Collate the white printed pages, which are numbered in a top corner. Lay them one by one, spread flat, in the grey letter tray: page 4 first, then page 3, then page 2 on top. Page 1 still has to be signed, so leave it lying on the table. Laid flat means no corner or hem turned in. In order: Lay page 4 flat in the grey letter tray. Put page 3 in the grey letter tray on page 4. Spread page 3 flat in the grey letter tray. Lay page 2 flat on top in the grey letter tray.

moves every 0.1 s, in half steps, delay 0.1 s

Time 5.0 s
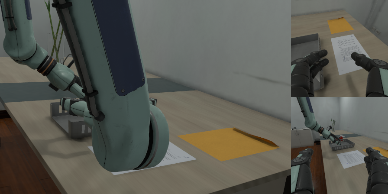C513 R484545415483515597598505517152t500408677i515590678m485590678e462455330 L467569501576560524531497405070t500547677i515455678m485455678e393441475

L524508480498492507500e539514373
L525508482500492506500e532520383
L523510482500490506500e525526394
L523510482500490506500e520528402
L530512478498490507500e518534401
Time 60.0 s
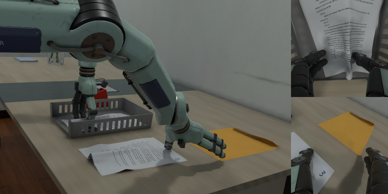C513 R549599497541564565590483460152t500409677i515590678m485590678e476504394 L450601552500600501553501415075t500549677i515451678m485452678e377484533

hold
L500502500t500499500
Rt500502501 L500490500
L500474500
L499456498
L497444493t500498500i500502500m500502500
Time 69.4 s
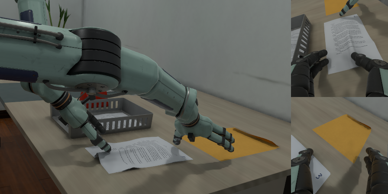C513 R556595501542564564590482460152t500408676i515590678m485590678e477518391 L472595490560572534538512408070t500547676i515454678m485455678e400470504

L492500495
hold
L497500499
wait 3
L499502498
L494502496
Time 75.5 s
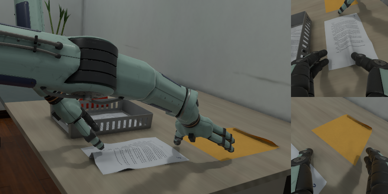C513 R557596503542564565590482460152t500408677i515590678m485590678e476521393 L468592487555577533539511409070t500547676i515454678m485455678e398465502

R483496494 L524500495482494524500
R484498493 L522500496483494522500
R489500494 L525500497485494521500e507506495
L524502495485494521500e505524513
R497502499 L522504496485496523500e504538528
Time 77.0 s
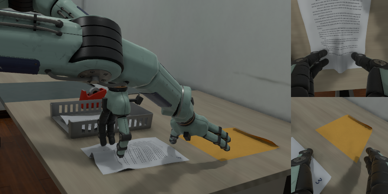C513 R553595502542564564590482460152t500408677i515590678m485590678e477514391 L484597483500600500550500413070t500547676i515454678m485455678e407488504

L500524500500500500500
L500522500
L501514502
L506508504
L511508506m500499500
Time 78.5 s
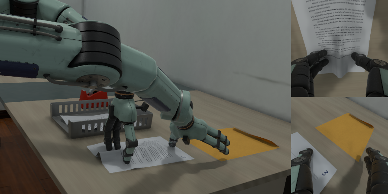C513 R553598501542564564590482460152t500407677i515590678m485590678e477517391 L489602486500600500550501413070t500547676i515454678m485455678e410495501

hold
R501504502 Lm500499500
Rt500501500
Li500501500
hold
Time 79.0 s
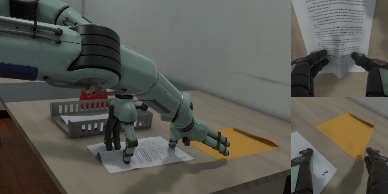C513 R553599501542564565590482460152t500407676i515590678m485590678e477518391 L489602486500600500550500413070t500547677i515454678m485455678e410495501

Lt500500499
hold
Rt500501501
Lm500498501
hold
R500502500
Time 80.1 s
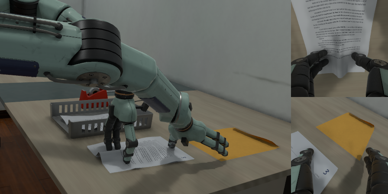C513 R552599501542564565590482460152t500409677i515590678m485590678e477516391 L489602486500600500550501413070t500547677i515454678m485455678e410495501

R489502494 Lm500498500
R491502493t500498499
R492502497t500498499e492474514
R494502496e491474516
R493504498e490474523
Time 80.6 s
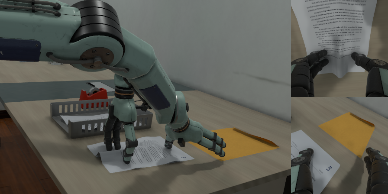C513 R549599499542564565590482460152t500408676i515590678m485590678e476507393 L489602486500600500550500413070t500547677i515454678m485454678e410495501

R495502498e490474523
Re491480521 Lm500498501
hold
Lt500500499
R502502499t500499500
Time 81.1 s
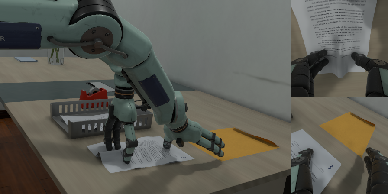C513 R548599499541564565590482460152t500408676i515590678m485590678e474503397 L489602486500600500550500413070t500547677i515454678m485455678e410495501

hold
hold
R498504501
R494506500e491484521
R493504498e478472536
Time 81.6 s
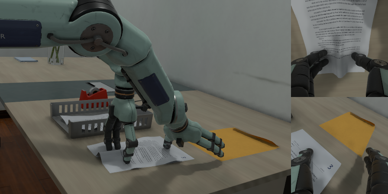C513 R548599499541564565590483460152t500408677i515590678m485590678e473501399 L489602486500600501550501413070t500547676i515454678m485455678e410495501

R492504495e478472538
R493502494e481476529 Lt500500501
R492502495e485482523
R492502495e488484518 Li500501500m500497500
R490504495t500498499e489486515
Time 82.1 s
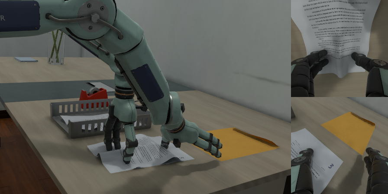C513 R545599497542564565590483459152t500409677i515590678m485590678e470496405 L489602486500600500550501413070t500547677i515454678m485454678e410495501

R492502495e490486513
Re495494510
hold
R498504501
Lm500498501
Rt500497498
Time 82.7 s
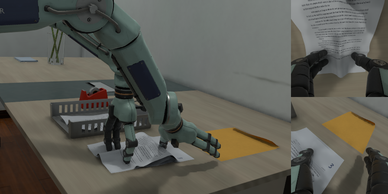C513 R544599496542564565590482459152t500409677i515590678m485590678e468494407 L489602486500600500550500413070t500547677i515454678m485454678e410495501

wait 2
Lt500501500
Rt500497499
R497502499 Lm500499501
R495502498
R492502497 Li500501501
R492502497
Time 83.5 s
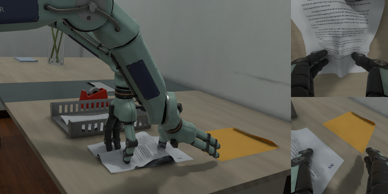C513 R543599496542564564590482459152t500408676i515590678m485590678e467492408 L489602486500600500550500413070t500547677i515455678m485454678e410495501

hold
Rt500497499 L500508500
L500502500
L500496500i500499500
L500490500m500499500
L500486500t500500499m500500499
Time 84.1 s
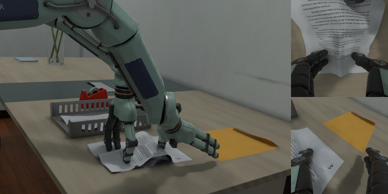C513 R543599496542564564590482459152t500408676i515590678m485590678e467492408 L489601486500600500550500413071t500547677i515455679m485453679e410495501

L500488500m500501499
L500492500t500499500
Rt500499500 Lt500500501
hold
Rt500500501
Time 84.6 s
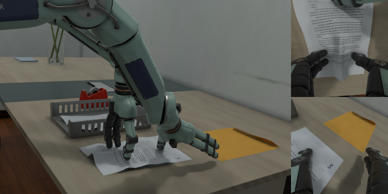C513 R543599496542564565590482460152t500406676i515590678m485590678e467492408 L489599486500600500550500413070t500547677i515454678m485454678e409493502

hold
R501500502t500501500 L497500499
R503490501 L483498489
R505480502t500501499 L467496481
R514480503 L458496475500496500500
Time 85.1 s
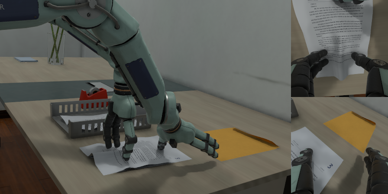C513 R543599495541564564590482460152t500407677i515590678m485590678e467491408 L487599485500600500550500413071t500547677i515454678m485454678e408492503

R523488504 L458496475501492502500
R530494501e527530459 L458500475500490504500
R532492500e518526474 L460500475499488503500
R530494499t500500501e503518501 L462500478499488503500
R525498503e491514521 L464500478499488503500
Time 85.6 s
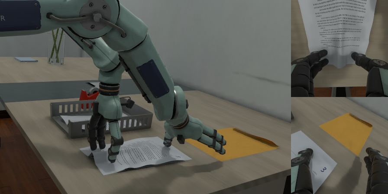C513 R550595496542564564590482460152t500408676i515590678m485590678e471496402 L475598478499600500557500418071t500547677i515454678m485454678e404482505

R523504504 L464504480500488504500
R520506501t500501500 L466506479501488504500
R511510502 L471506481501490502500
R507512502 L480510488
R504514500 L492514495
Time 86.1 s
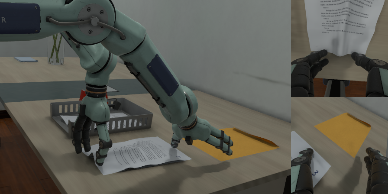C513 R554596496541564564590482460152t500408677i515590678m485590678e469499407 L467599473497600500565502424071t500547677i515454678m485454678e403478504

R502516499 L497518499
R500512500 L500514500
R500506500
L498508501501498502500
Lt500501500
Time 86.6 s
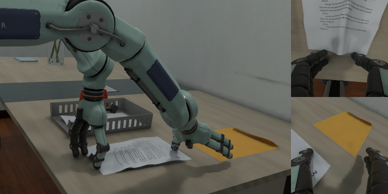C513 R555599496542564565590482460152t500408677i515590678m485590678e470502407 L466602472498600499565501424070t500547677i515455678m485454678e404479504

hold
L499506503501500502500
Lt500501500
L500504500
Rt500499500 L501498502i500499500
L503494503
L508494503
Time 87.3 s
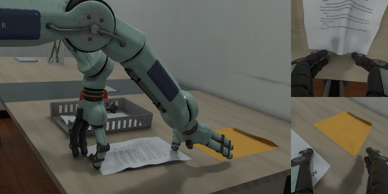C513 R555599496541564565590483460152t500408677i515590678m485590678e470502407 L466601473497600499565502424071t500547677i515454678m485454678e404479504

L508498503
L505506502
L503508501
L501508502
Rt500499499
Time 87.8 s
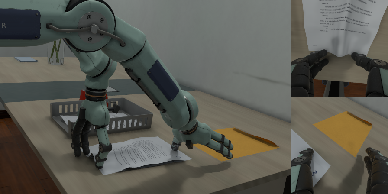C513 R555599496541564565590482460152t500408677i515590678m485590678e470502407 L467602473497600499565502424071t500547676i515454678m485454678e404480504

hold
hold
L496506500
L493506498t500500501
L490506497
L489506494
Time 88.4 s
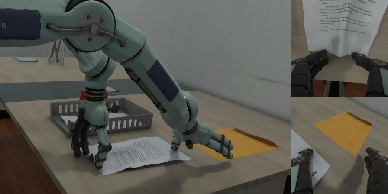C513 R555599496541564565590482460152t500408676i515590678m485590678e470502407 L467602473497600499565501424071t500548676i515454678m485454678e404480504

L486506492t500499500
L484506493
L484506493
L484506493
hold
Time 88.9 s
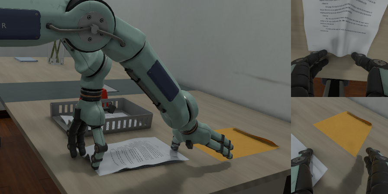C513 R555599496541564565590483460152t500408676i515590678m485590678e470502407 L464602471498600499566501425070t500547677i515454678m485454678e403478504

Li500501500
hold
hold
R500492500 L498496501501502502500
R497480503 L504486505501504502500
R487470509t500500501 L520482514500510500500
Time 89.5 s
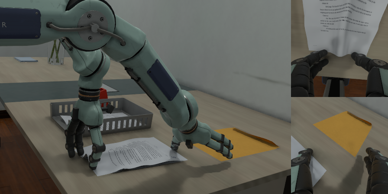C513 R555598496542564565590482460152t500408676i515590678m485590678e470502407 L463601471497600499565501424070t500547677i515455678m485454678e403477504

R475472514 L537488524499514498500
R474484516t500501500 L545496528501518497500
R479494512 L545500528500518496500
R486500508 L536502522500516496500i500499500
L526506518499512498500
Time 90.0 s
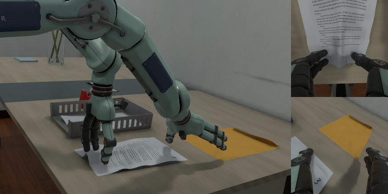C513 R549593500542564564590481460152t500408677i515590678m485590678e470496405 L474599477499600500554500416070t500547677i515455678m485454678e404482505

L517510511
L508512505
L502514499
L500512500501500497500
L500508500
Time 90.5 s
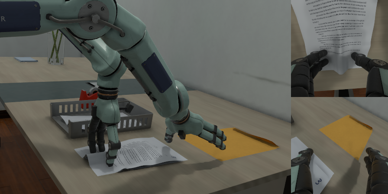C513 R549593500542564564590481460152t500408676i515590678m485590678e470496404 L477602479500600500550500414070t500547677i515454678m485454678e405486505

R500500500
L503508503
L508508503t500501500i500501501
L512508508
L517508511m500501501
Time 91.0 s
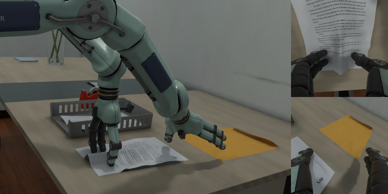C513 R549593500542564564590481460152t500408676i515590678m485590678e470496404 L478602480500600500550500414070t500547677i515454678m485454678e406487505

L520508512
L522508513
L523508515
R500502500 L523508515i500499500
R500508500 L520508512m500499500
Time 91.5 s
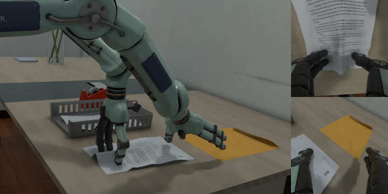C513 R549593500542564564590481460152t500408676i515590678m485590678e470496404 L484602483500600500550500414070t500547677i515455678m485455678e408491503

R500514500 L517508511
R502516499 L514508508
R502516499 L508508505
R500516500 L503508503
R501514502
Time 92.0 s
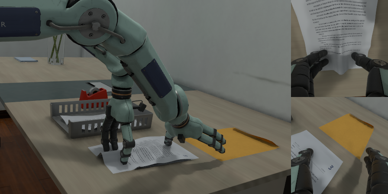C513 R549597500542564564590482460152t500408676i515590678m485590678e471498404 L487602485500600500550500414070t500547677i515455678m485454678e409493502

R501510502
R500510500 Lt500499499
hold
R500504500
R501504502 Lt500500501m500499501
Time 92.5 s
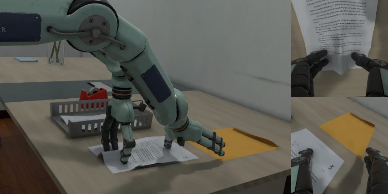C513 R549599500542564565590482460152t500408676i515590678m485590678e471501403 L487602485500600500550500414070t500547676i515454678m485454678e409494502

hold
hold
hold
R497502499e498494501 Lt500501500
R492504495e502490495
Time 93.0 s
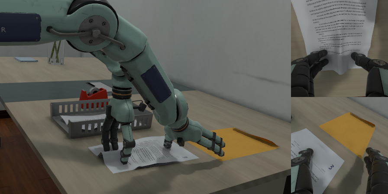C513 R548599500542564565590482460152t500408676i515590678m485590678e471501403 L487602485500600500550500414070t500546677i515454678m485454678e409494502

R484504493e500486500
R486504491t500499500e492478507
R486504492t500498500e488478518
R489502494e488480518
Re491488514
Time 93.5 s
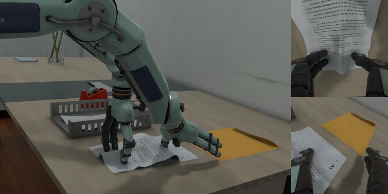C513 R545599498542564565590482460152t500410678i515590678m485590678e471497404 L487602485500600500550500414070t500547677i515455678m485454678e409494502

Rt500497499
hold
Li500499500
Rt500497498
L499506503
L499502503
Rt500497498 L501496502m500499500
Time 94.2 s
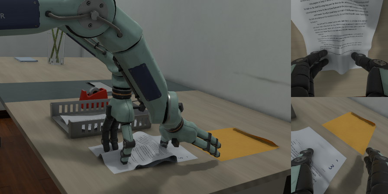C513 R545599498542564565590482459152t500409677i515590678m485590678e469495405 L487602485500600500550500414070t500547677i515455678m485454678e409494502

L501490502
R499502498t500497499 L501486502
L500488500m500501500
R500502500 L500492500
L500496500
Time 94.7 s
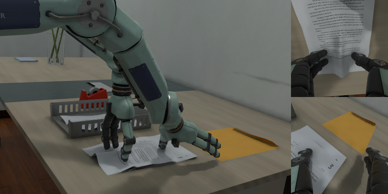C513 R545599497542564565590482460152t500406676i515590678m485590678e470495405 L487599485500600500550500413071t500547677i515454678m485454678e408492503

Rt500500499
Rt500501500
hold
R503500501 L497498499
R503486501t500501501 L483498489
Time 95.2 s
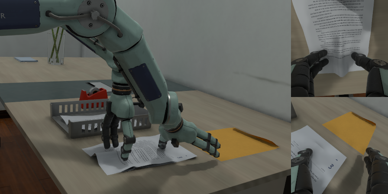C513 R544599497541564565590482460152t500407676i515590678m485590678e470495405 L487599485500600500550499413070t500547677i515454678m485454678e408492503

R503474503 L472496483
R505476507 L473496485
R509490507t500501500 L481498490501498502500
R513498506 L486502492499496503500
R508502510500498500500 L488502492499496503500
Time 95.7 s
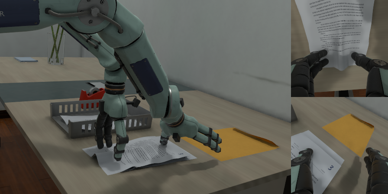C513 R545595498542564564590482460152t500408677i515590678m485590678e470494403 L482598482500600500551500414070t500547677i515454678m485454678e406487504

R506500510e530546450 L486500492501496502500
R517492504500500500500e529550442 L488498492500496500500
R520488501e521542460 L490498491500496500500
R515490505e510532475 L486500492
R514494509e506536489 L483500489499494503500
